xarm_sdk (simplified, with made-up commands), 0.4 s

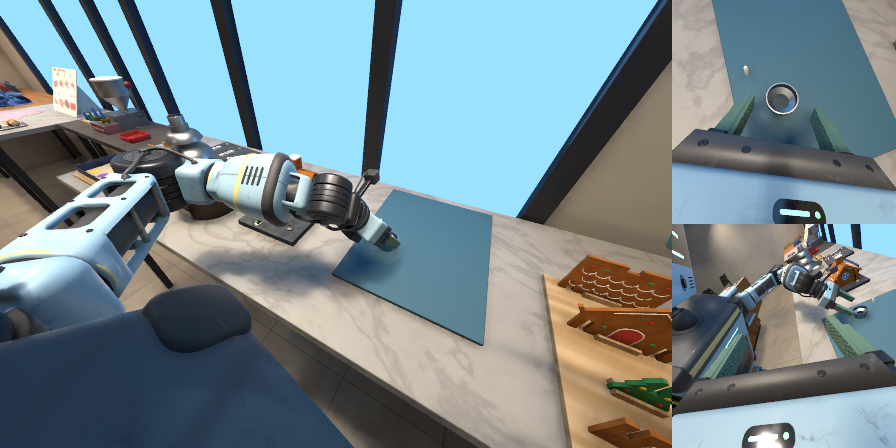R 465 -108 312, -27 94 -18, 93 22 -28, 110. L 581 231 73, 67 -18 -72, -26 -96 0, 79. Base. Camera 205 55 435, 58 50 -64, 65 -76 0
right.set_servo_cartesian([465.4, -107.7, 311.8, -122.5, -70.4, 47.1])
right.set_gripper_position(850)
left.set_servo_cartesian([580.7, 231.1, 73.0, 179.8, -44.3, -15.1])
left.set_gripper_position(611)
base.move(0.0, 0.0, 0.0)

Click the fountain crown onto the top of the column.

right.set_servo_cartesian([465.4, -107.7, 311.7, -122.4, -70.4, 47.1])
left.set_servo_cartesian([594.8, 227.1, 55.7, 179.8, -44.3, -15.1])
base.move(-0.2, 0.2, 0.0)
